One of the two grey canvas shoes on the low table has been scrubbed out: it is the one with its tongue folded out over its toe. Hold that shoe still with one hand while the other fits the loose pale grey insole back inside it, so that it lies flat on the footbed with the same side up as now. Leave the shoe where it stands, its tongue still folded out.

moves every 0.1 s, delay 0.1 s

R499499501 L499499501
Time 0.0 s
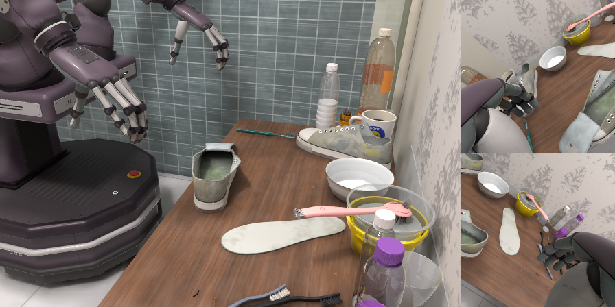C527 R443571409500600500595500470114t515476637i521609641m504609641r487610636l472611618e361457455 L475567506500600500405500530114t515524637i521391641m504391641r487390636l472389618e436462590

hold
Ri501500500r500488501l500497502
Ri502500500m501500500r501451491l498472508
Rm502500500r502429464l501433494
Ri502500500m502500500r504439438l505424460
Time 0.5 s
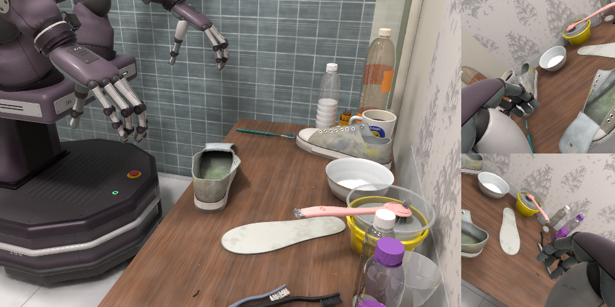C527 R443571409500600500595500470114t515476637i522609641m504609641r488577633l471594625e360457455 L475567506500600500405500530114t515524637i521391641m504391640r487390636l472389618e436462590

Rr503470450l507453439
Rl504487453
R500499500r500499492l502502482
Rr500501494l501501494
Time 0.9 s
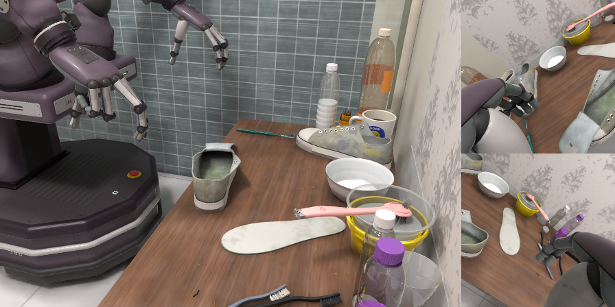C527 R443571409500600500595500470114t515475637i524609641m506609641r492531576l477531566e360457455 L475567506500600500405500530114t515524637i521391641m504391641r487390636l472389618e436462590

hold
hold
hold
Re503499502
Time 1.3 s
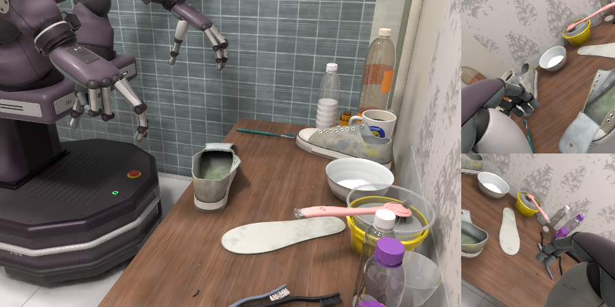C527 R443571408500600500595500470114t515475637i524609641m506609641r492532571l478531563e361457455 L475567506500600500405500530114t515524637i521391641m504391641r487390636l472389618e436462590

hold
hold
Re505499503
hold
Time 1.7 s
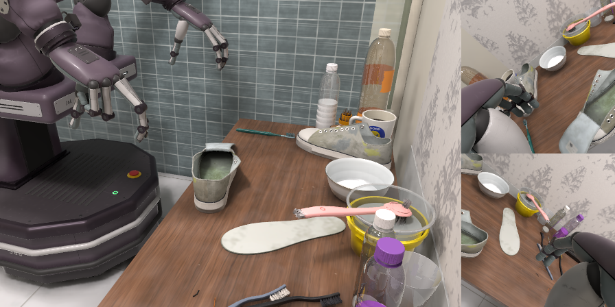C527 R443571409500600500595500470114t515475637i524609641m506609641r492532571l478531563e361457456 L475567506500600500405500530114t515524637i521391641m504391640r487390636l472389618e436462590

hold
Re505499503
hold
hold
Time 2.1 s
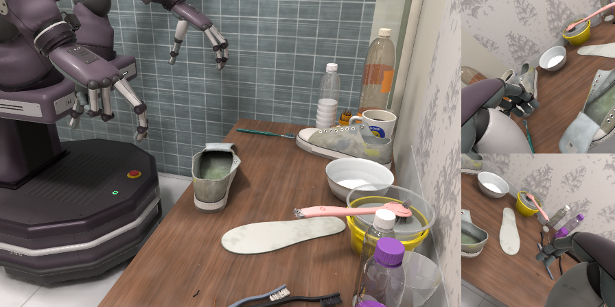C527 R443571408500600500595500470114t515475637i524609641m506609641r492532571l478531563e362457456 L475567506500600500405500530114t515524637i521391641m504391641r487390636l472389618e436462590

Re506498503
hold
Re508498505
Rt500501501i500499500m500499500 L500500501
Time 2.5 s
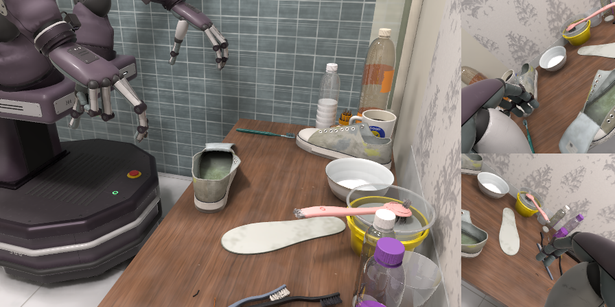C527 R443571409500600500595500470114t515475637i524609641m506609641r492532571l478531563e364456457 L475567506500600500405500530114t515524637i521391641m504391640r487390636l472389618e436462590

R513506501499505501500t500504501i500498500m500498500r500500499e526499508 L503500511
R533515501497512502500t500513504i499493501m500493500r500500497l500501498e560502519 L508499526
R553523501495519503500t500508502r500500499l500500499 L512499541
R563526501493522504500t500498500i500499500m500499500r500500501l500500501 L515500549
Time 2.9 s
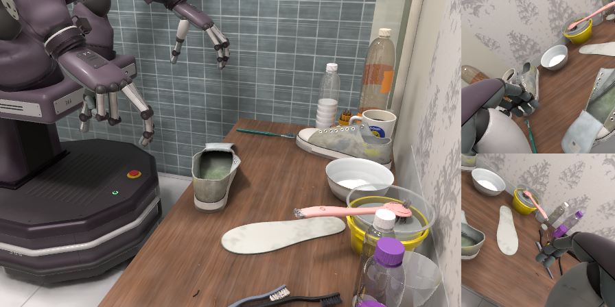C527 R448574409498600500593501464107t515483640i523605641m506605641r492532569l478532562e370456459 L477567510500600500405500530114t515524637i521391641m504391641r487390636l472389618e435462592

R567526500492524503500 L515499552
R566527500492523503500l500500501 L515499551
R567528500493524503500 L515499551
R568530500493524503500e593572569 L515499552
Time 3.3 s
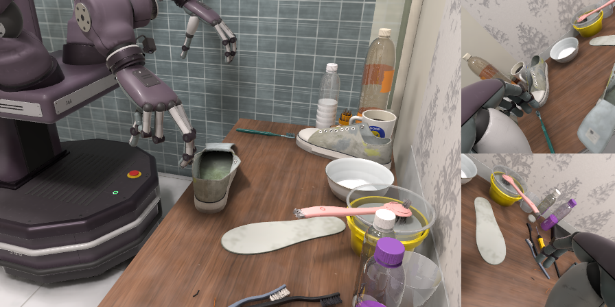C527 R468583408493600494581502442112t515478638i524605641m506606641r492532570l478532563e405463475 L482567525500600500405500530114t515524637i521391641m504391641r487390636l472389618e428459601

R570532501493525503500i500501500 L515500553
R570534501493525504500 L516499554
R568537501493525504500 L516499554
R564541501493524503500 L517499554
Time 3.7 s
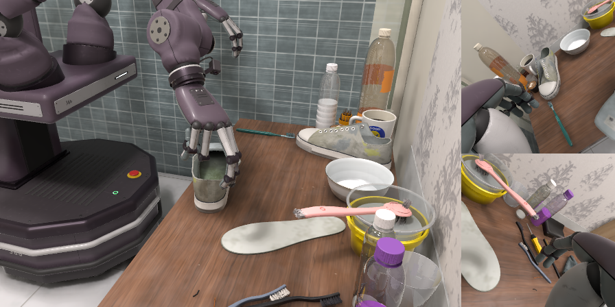C527 R489592407487599490563501422112t515478638i524606641m506606641r492532570l478532563e432486495 L487567542500600500405500530114t515524637i521391641m504391641r487390636l472389618e420457609

R556546502494520503500 L514499548
R545548502496513502500 L510499533
R536550501
R528550500
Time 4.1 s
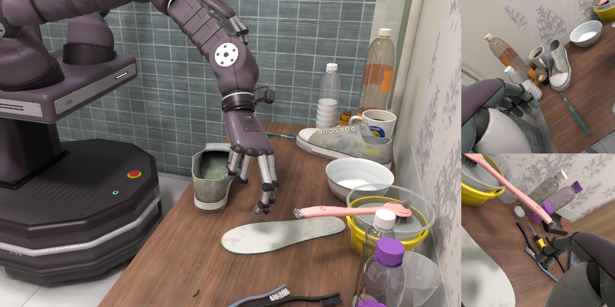C527 R506605408481597488546498411112t515478638i524606641m506606641r492532570l478532563e445517501 L491567555500600500405500530114t515524637i521391641m504391640r487390636l472389618e414456613

R521546500 L500499502
R512531500
R506516500
hold
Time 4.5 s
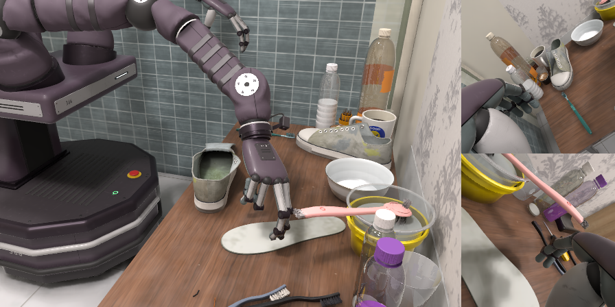C527 R513619407480597488545498411112t515478638i524606641m506606641r492532570l478532563e448532496 L492567556500600500405500530114t515524637i521391641m504391641r487390636l472389618e413456613

R500501500
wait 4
R499498500 L498499500
R499498499
hold
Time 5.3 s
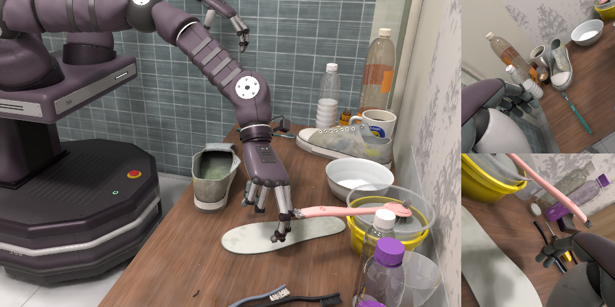C527 R513619408481597488545498411112t515478638i524606641m506606641r492532570l478532563e448533496 L492567556500600500405500530114t515524637i521391641m504391640r487390636l472389618e413456613

hold
L499499499
hold
hold
R499508500 L499499500
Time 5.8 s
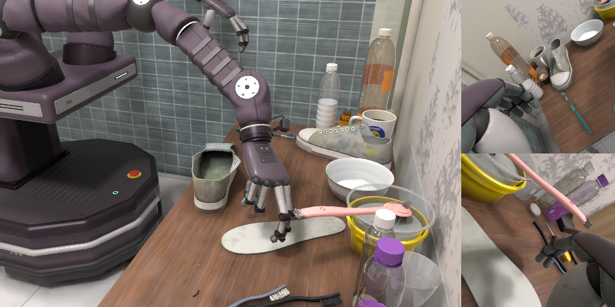C527 R513619407481597488545498411112t515478638i524606641m506606641r492532570l478532563e448533496 L491567556500600500405500530114t515524637i521391641m504391641r487390636l472389618e413456613

R499517500
R499524500
R500524501
R500520501
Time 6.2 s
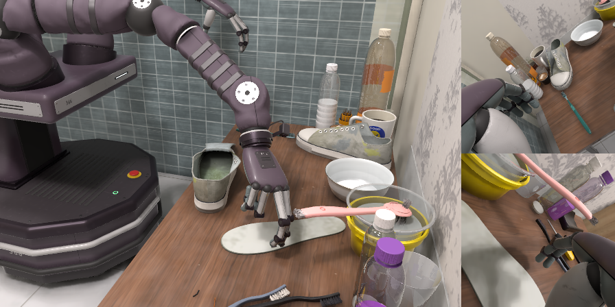C527 R513623407481597488545498411112t515478638i524606641m506606641r492532570l478532563e448536495 L491567556500600500405500530114t515524637i521391641m504391641r487390636l472389618e413456613

R500515501
R499510500
hold
hold
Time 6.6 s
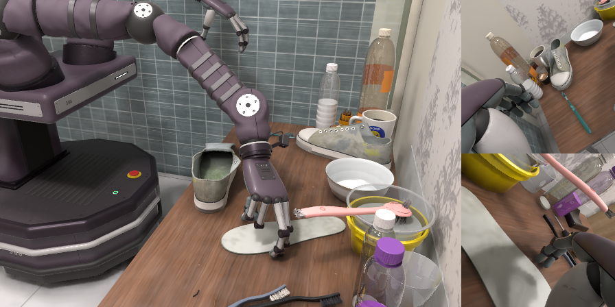C527 R513628407481597488545497411112t515478638i523606641m506606641r492532570l478532563e448540495 L491567556500600500405500530114t515524637i521391641m504391641r487390636l472389618e413456613

hold
R498501500t500508501i501489500m500488500
hold
R499500500t500508501i501488500
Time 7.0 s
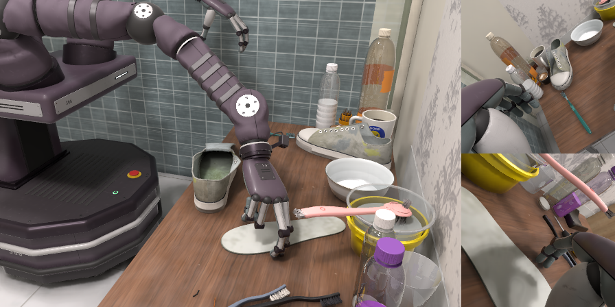C527 R513629407481597487545497411110t515480639i523605641m506603641r492532570l478532563e448540495 L491567556500600500405500530114t515524637i521391641m504391641r487390636l472389618e413456613

Rt500507501i500495500
Rt500504501i500499500
R496501499500500500500t501508502i500497501m500497500r500500498l500500498
R482501495500499500500t501511502i500495501m500495500r500500496l500500497
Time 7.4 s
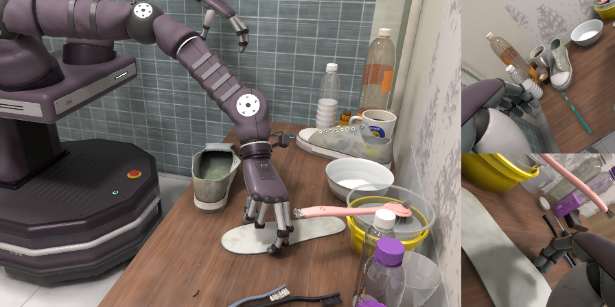C527 R513628407481597487545497411092t514488640i523597640m506594641r492532570l478532563e448540495 L491567556500600500405500530114t515524637i521391641m504391641r487390636l472389618e413456613

R467501491500497500500t501512502m500495500l500500497
R454502487500496500500t500510501i500496500r500500496l500500497
R448503485500494500500t499504500i500498500r500501496l500501497
R445503484499492500500t499503500i500497500l500501497
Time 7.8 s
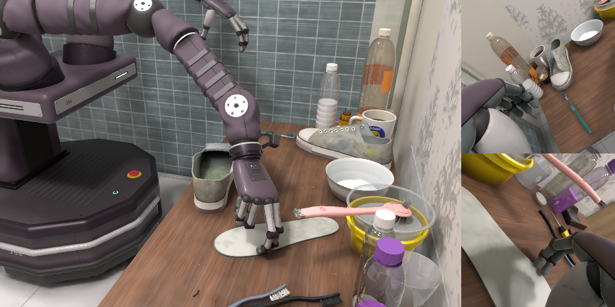C527 R507628406482598487547498412081t516495641i524594641m506589641r492532566l478532559e448535497 L491567556500600500405500530114t515524637i521391641m504391641r487390636l472389618e413456613

R444503484500491501500i500497500m500499500r500501497l500501497
R443503484500490501500t500501500r499501497
R444503482500489501500t499500500i500498500r499501499l499501499
R445503481500487501500t499499499i500499500r500500501l500501501
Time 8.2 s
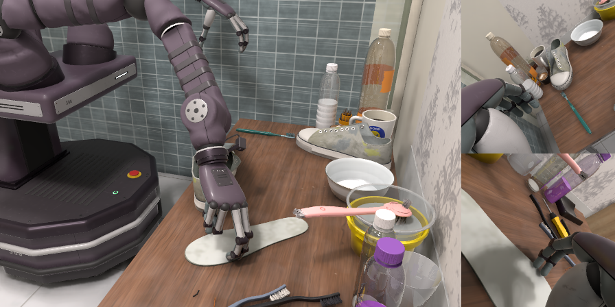C527 R491628401483598486555497416079t516496641i524593641m506588641r491534562l478533556e447525496 L491567556500600500405500530114t515524637i521391641m504391641r487390636l472389618e413456613

R447503479500486501500t499499499m500501500r500499503l500500502
R453503477500485500500t499499499r500499503l500499503
R459503475500484500500t500499500i499499500r500499503
R468502474500481500500i500498500m500499500r500500503l500499502
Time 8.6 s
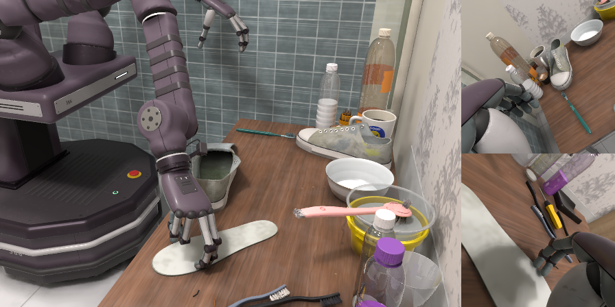C527 R476628394485597483566497425081t515494640i524593641m506588641r491533564l478533557e444513485 L491567556500600500405500530114t515524637i521391641m504391641r487390636l472389618e413456613

R473502473500480500500l500500502
R481502480500484500500r500500502
R488502488l500500502
Rr500499502
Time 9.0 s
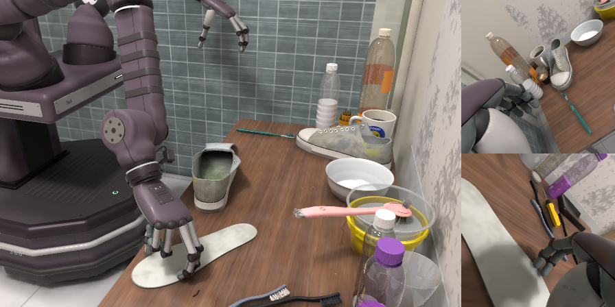C527 R468628386489597480579497439082t516493640i524592640m506588641r491533567l478532560e437504467 L491567556500600500405500530114t515524637i521391641m504391641r487390636l472389618e413456613

hold
hold
hold
R492503490500492501500
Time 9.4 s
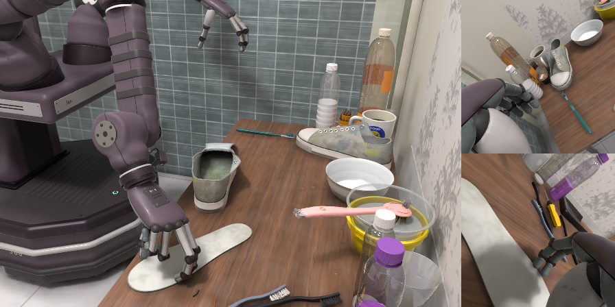C527 R467628385490597480582497442082t516493640i524592640m506588641r491532569l478532561e436503464 L491567556500600500405500530114t515524637i521391641m504391641r487390636l472389618e413456613

R487503482500484501500
R484502478500478500500
R486502481500475500500
R489502485500475500500
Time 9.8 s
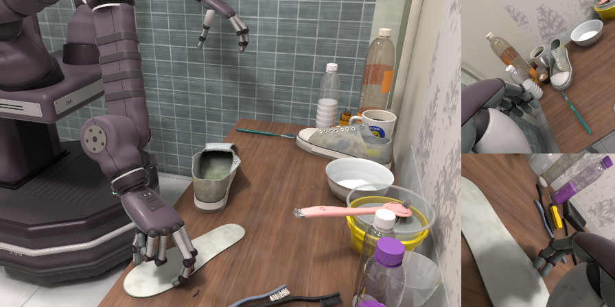C527 R465628381491597479588497452082t516492640i524591640m506588641r491532569l478532561e431501455 L491567556500600500405500530114t515524637i521391641m504391641r487390636l472389618e413456613

R492502488500474500500
R495502491501474500500
R497502493501474500500
R498502495500474500500t499499500i500502500m500506500
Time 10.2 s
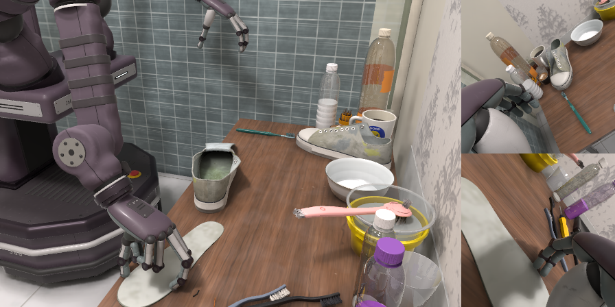C527 R463628377497597477597498478082t516492640i524591640m506588641r491532569l478532561e420499441 L491567556500600500405500530114t515524637i521391641m504391640r487390636l472389618e413456613

R498502498500474500500t498502500i500501500m501500500
R498502501500473499500
R498502503501473499500t497500500i501502501m500502500
R500502507501473499500t498502500i501500501m500499500
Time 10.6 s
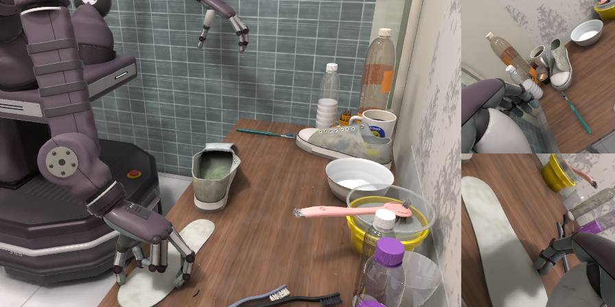C527 R463628376503597477600498504083t517492640i523592640m507589641r491532569l478532561e411499432 L491567556500600500405500530114t515524637i521391641m504391641r487390636l472389618e413456613

R501502511501473500500
R503502515501473500500
R505502519501473500500
R507502522501474500500
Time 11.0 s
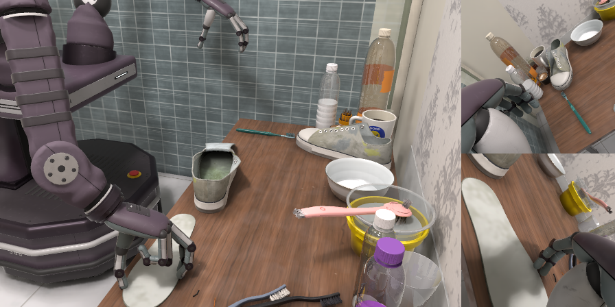C527 R464628378510597479595498532082t515492640i522591641m507588641r491532569l478532561e407501428 L491567556500600500405500530114t515524637i521391641m504391641r487390636l472389618e413456613

R509502523500474500500
R510502523500474500500
R510502523500473500500
R510502521501473500500
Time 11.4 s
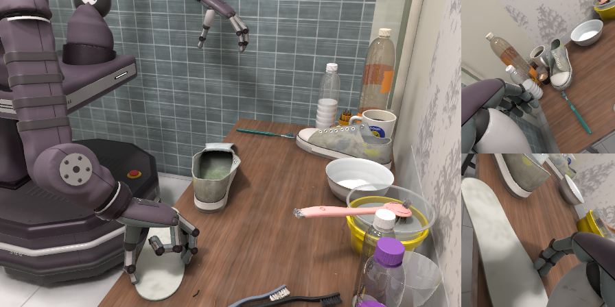C527 R467628384515597482583498556082t515493640i522591641m507588641r491532569l478532561e408504428 L491567556500600500405500530114t515524637i521391641m504391641r487390636l472389618e413456613

R510502519501473500500
R510502516501474501500t501498500i501502500m500505500
R510502513500474501500t501502500i501500500m499500500
R510502511500474501500t501499500i501502500m500504500
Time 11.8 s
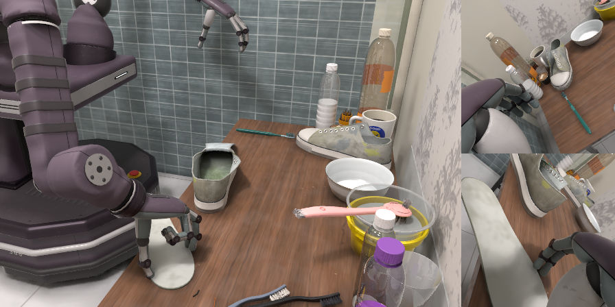C527 R470628390520597487564497577082t514492640i523591641m507589641r491532569l478532561e411507428 L491567556500600500405500530114t515524637i521391641m504391641r487390636l472389618e413456613

R509502509500474500500t500503500i501501500m500497500
R508502507501473500500
R508503506501473500500
R506502504500473500500
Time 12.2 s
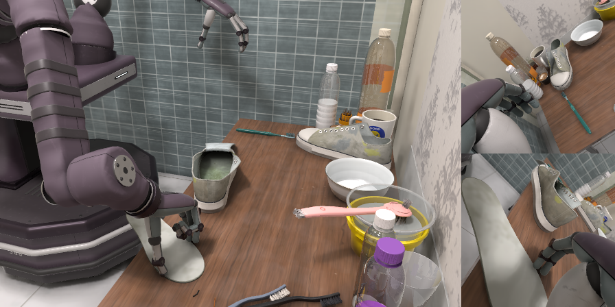C527 R474628393522597493541498591083t516493639i523592641m507589641r491532569l478532561e415514428 L491567556500600500405500530114t515524637i521391641m504391641r487390636l472389618e413456613

R505503504500475500500
R502502503500481500500
hold
hold
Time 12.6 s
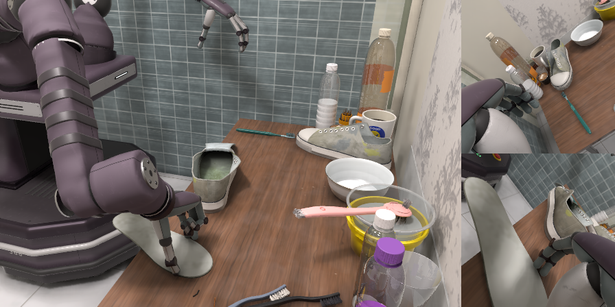C527 R476628394523597498516498599082t517493639i523593640m507588641r491532569l478532561e417521428 L491567556500600500405500530114t515524637i521391641m504391641r487390636l472389618e413456613

hold
hold
R500501501
R500498501t499499500i501500500m500503500r500500501l500500501
R500489501t499495500i500504500m500507500
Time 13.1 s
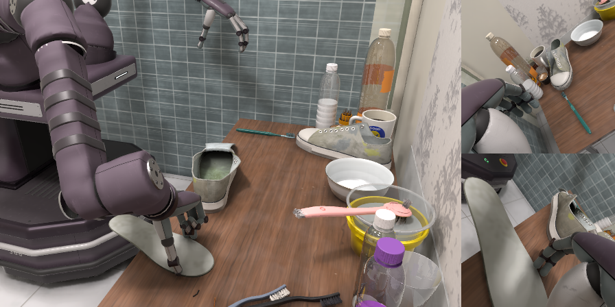C527 R476628394523597500512498599082t516493639i523593640m507588641r491532569l478532561e417523428 L491567556500600500405500530114t515524637i521391641m504391641r487390636l472389618e413456613

R499480502500500500500t499494500i500506500m500510500
R497474503501506501500t499493500m500508500
R494474505502513501500
R492481507503524502500t500498500
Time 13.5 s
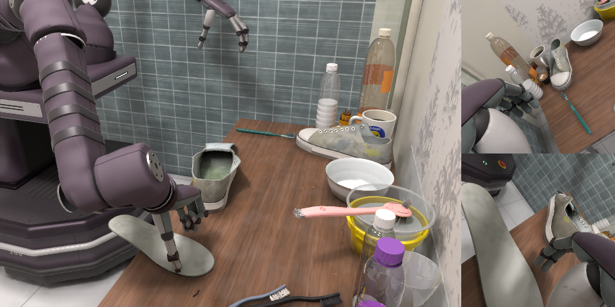C527 R476624394523597500513497599095t515487639i523598641m507597641r491532570l478532562e417519429 L491567556500600500405500530114t515524637i521391641m504391641r487390636l472389618e413456613

R490488508504534503500
R488495510505542504500
R488498511505545504500
R487500512505546504500
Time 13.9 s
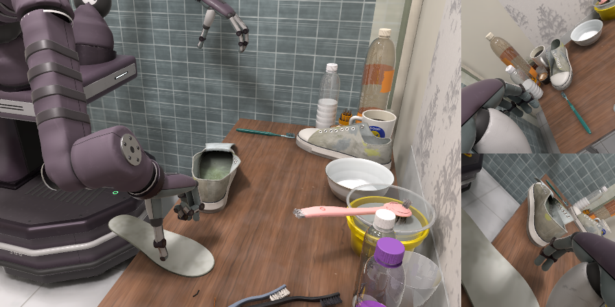C527 R473619396520598497543495590098t515485640i523598641m507599641r491532570l478532562e414507431 L491567556500600500405500530114t515524637i521391641m504391641r487390636l472389618e413456613

R486500511505547504500
R486500511506547504500
R485500511506547504500
R485501511505546505500
